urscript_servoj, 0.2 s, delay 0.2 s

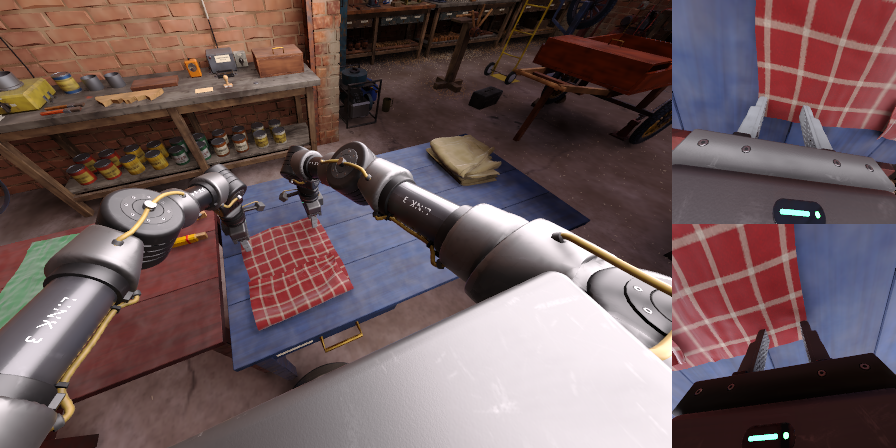R joints 81 -6 -133 29 -58 30 46, 664 -144 804, 0 0 -100, 100 1 0, 45. L joints 82 -9 -133 33 -58 28 53, 648 101 805, 0 1 -100, -100 -1 0, 47. Torso joints 768. Base. Camera 121 -28 1458, 58 -23 -78, -37 -93 0
servoj([1.4068, -0.1013, -2.3216, 0.4989, -1.0115, 0.5238, 0.8080]) # right
rq_move(152) # right
servoj([1.4233, -0.1502, -2.3197, 0.5726, -1.0059, 0.4923, 0.9315]) # left
rq_move(147) # left
set_torso([0.768])
set_base([0.000, 0.000, 0.0000])

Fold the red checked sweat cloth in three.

servoj([1.3591, -0.1431, -2.4174, 0.4015, -0.9601, 0.6090, 0.8263]) # right
servoj([1.3773, -0.1877, -2.3879, 0.4764, -0.9726, 0.5542, 0.9270]) # left
set_base([0.000, 0.000, -0.0002])
